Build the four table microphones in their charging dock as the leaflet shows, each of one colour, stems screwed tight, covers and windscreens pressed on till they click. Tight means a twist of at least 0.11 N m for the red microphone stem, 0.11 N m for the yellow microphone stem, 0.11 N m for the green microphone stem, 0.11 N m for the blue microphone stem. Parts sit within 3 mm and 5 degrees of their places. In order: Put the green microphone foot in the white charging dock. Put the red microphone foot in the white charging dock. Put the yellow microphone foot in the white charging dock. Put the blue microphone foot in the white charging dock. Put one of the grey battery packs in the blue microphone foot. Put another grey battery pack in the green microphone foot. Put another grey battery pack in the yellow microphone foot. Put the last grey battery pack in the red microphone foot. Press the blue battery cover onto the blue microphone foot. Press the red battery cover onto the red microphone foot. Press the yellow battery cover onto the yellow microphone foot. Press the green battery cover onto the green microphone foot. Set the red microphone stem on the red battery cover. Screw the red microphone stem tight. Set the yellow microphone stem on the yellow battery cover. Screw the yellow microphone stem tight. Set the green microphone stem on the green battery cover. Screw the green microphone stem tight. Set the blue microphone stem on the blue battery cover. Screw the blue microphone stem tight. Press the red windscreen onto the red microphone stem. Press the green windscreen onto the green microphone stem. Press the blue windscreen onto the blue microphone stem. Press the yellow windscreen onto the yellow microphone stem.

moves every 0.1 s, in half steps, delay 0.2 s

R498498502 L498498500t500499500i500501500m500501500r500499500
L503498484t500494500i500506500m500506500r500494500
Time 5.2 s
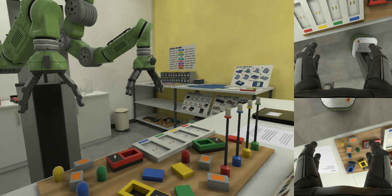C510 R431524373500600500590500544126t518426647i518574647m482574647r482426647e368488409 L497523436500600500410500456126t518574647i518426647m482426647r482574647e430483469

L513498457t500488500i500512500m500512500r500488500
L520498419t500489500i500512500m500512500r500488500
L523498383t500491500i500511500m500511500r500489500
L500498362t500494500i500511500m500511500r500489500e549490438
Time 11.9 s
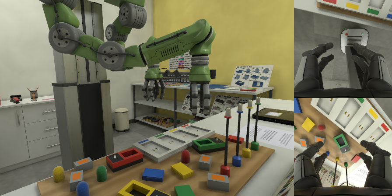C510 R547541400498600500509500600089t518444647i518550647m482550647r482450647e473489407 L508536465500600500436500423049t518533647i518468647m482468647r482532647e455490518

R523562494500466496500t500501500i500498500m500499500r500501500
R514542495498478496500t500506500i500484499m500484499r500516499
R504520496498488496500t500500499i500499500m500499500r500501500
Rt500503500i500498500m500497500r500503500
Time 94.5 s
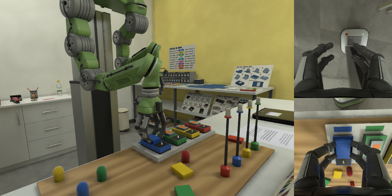C510 R502561400500600500576500565035t518475646i518526646m482526646r482475646e440510443 L511536506500600500436500423049t518533647i518468647m482468647r482532647e458489560

Rt500505499i500493499m500493499r500507499
R498502500t500499500i500501500m500501500r500499500
Rt500499500i500501500m500501500r500499500
R498500500t500498500i500502500m500502500r500499500
R500494502t500498500i500502500m500502500r500498500
R500476502t500494500i500505500m500505500r500494500
R498454500m500505500r500493500
R498432500i500503500m500503500r500495500
R500420502t500498500r500498500
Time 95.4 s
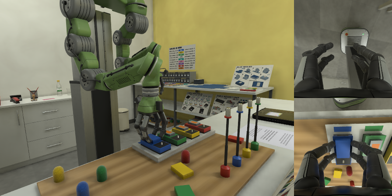C510 R502559400500600500576500565042t518471647i518530646m482530646r482471646e440509443 L511536506500600500436500423049t518533647i518468647m482468647r482532647e458489560

R500428502
R500450500
R500476500
hold
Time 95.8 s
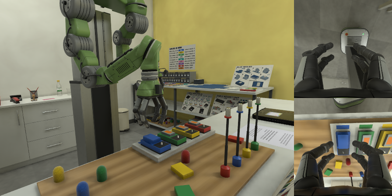C510 R502543400500600500576500565047t518468647i518532646m482531646r482468646e442505442 L511536506500600500436500423049t518533647i518468647m482468647r482532647e458489560

hold
hold
hold
B503502499
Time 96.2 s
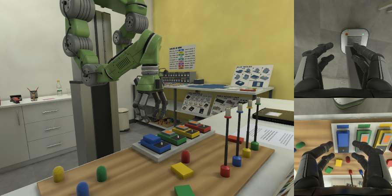C510 R502542400500600500576500565047t518468647i518532646m482531646r482468646e442505441 L511536506500600500436500423049t518533647i518468647m482468647r482532647e458489560

B512508496
R500498500 B525516491
B537523486
B546529482
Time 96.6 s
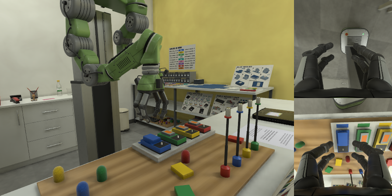C510 R506542398501600500577500563047t518468647i518532646m482531646r482468646e447505441 L517535505501600500434501425049t518533647i518468647m482468647r482532647e464489559

B552532480
B553533480
B549531481
B542527484
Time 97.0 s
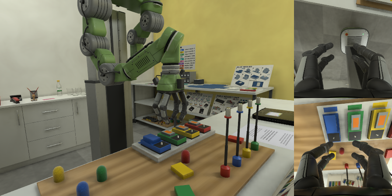C510 R527542392499600500581501559047t518468647i518532646m482531646r482468646e467504438 L544536497500600500430500428049t518533647i518468647m482468647r482532647e491489555

R490498503500500498500 B532520488
B519512493
hold
hold
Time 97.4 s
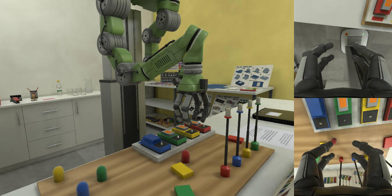C510 R537543388499600500583500556047t518468647i518532646m482531646r482468646e481505436 L557536493500600500428500430049t518533647i518468647m482468647r482532647e509489552

hold
R498498500
hold
hold
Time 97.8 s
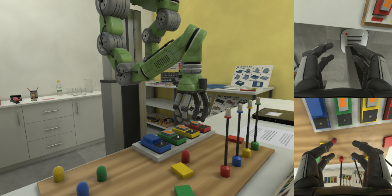C510 R535542388500600500583500556047t518468647i518532646m482531646r482468646e481505436 L555535493501600500428500431049t518533647i518468647m482468647r482532647e509489552

hold
hold
hold
R515486511500498500500t500498500i500502500m500502500r500498500
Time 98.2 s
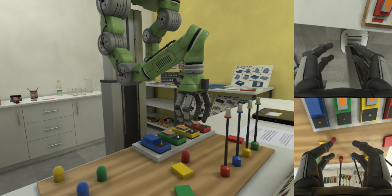C510 R537542388500600500583500556047t518468647i518532646m482531646r482468646e481505435 L557536493500600500428500430049t518533647i518468647m482468647r482532647e509489551

R538476523500494500500t500495500i500505500m500506500r500495500e520480498 Le500502500
R566480535500492500500i500505500
R583492546500490500500m500504500
R598500556500486498500
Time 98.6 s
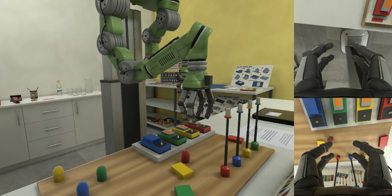C510 R544539392500600500581500559054t518464646i518535646m482535646r482465646e485502435 L556535493501600500428500430049t518533647i518468647m482468647r482532647e509489551

R608504560500484498500
R614522563500484498500e572488501
R612544563500486498500e568488507
R600572558500488498500
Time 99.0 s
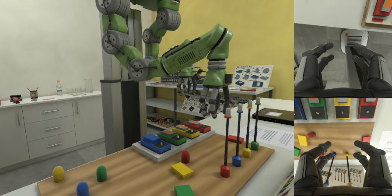C510 R569543405499600500573501568057t518463646i518536646m482537646r482463646e499500434 L556536493500600500428500430049t518533647i518468647m482468647r482532647e509490551

R585588549500490496500
R562578535500492496500
R540554525500494494500
R519526513
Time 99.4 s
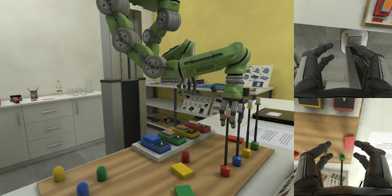C510 R585558414498600500568501573057t518463646i518536646m482537646r482463646e511497435 L556536493500600500428500430049t518533647i518468647m482468647r482532647e509490551

R504510502
R498500498
hold
hold
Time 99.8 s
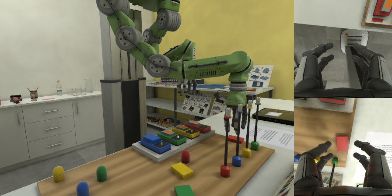C510 R587561415500600500568500574057t518463646i518536646m482537646r482463646e512497436 L556536493500600500428500430049t518533647i518468647m482468647r482532647e509490551

hold
R498500498
hold
hold
hold
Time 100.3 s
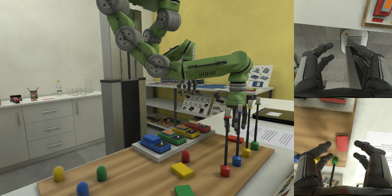C510 R587561414500600500568500573057t518463646i518536646m482537646r482463646e512497436 L556536493500600500428500430049t518533647i518468647m482468647r482532647e509490551

R498524500t500505500i500495500m500495500r500505500
R498548500
R496550500t500505500i500495500r500505500
R498534500t500505500i500495500m500495500r500505500
R498518500t500505500i500495500m500495500r500505500
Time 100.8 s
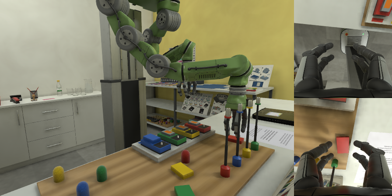C510 R586568414500600500568500573048t518468647i518532646m482533646r482467646e513498435 L556536493500600500428500430049t518533647i518468647m482468647r482532647e509490551

R496508500500500500500t500505500i500495500m500495500r500505500
Rt500505500i500495500m500495500r500505500
Rt500505500i500495500m500495500r500505500
Rt500505500i500495500m500495500r500505500
